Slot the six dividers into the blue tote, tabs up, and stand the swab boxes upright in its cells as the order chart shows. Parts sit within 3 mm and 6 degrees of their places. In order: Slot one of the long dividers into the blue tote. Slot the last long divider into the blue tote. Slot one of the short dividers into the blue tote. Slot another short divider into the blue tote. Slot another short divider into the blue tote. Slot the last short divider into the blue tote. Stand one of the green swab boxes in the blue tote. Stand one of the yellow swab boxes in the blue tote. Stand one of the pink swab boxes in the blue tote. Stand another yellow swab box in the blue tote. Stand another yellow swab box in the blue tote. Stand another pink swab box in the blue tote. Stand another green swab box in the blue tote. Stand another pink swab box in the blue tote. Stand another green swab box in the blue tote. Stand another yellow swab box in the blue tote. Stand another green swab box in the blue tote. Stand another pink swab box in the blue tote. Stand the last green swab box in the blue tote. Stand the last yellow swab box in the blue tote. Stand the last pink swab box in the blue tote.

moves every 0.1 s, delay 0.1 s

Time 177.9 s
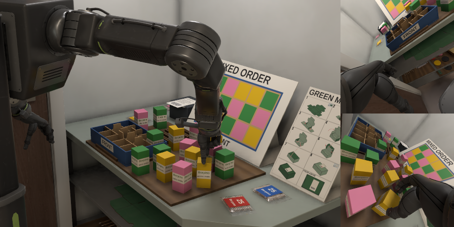C519 R522648572500600500511500599044t512512605i519570606m505568606r492534555l482533550e510554496 L388659622496600493433492426081t513510603i518411604m503410605r489410602l476412586e322612556

R499505500t500503500i500496500m500494500
Rt500503500i500495500m500494500
Rt500499500i500495500m500499500
Ri500494499
Ri500496499
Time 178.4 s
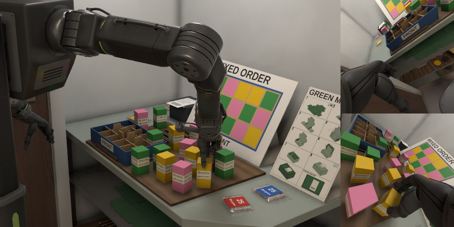C519 R522650572500600500511500599039t512512605i520564606m505564606r492534555l482533550e510554497 L388659622496600493433492426081t513510603i518411604m503410605r489410602l476412586e322612556

R499498500t501506499i500498500m500496499
R499494500t501509499i500499500m500495499r500500498l501500498
R499482500m500496499
R499467501i500497499r500500498
R499451501500499500500t500507499m500496499r500500498l500500498
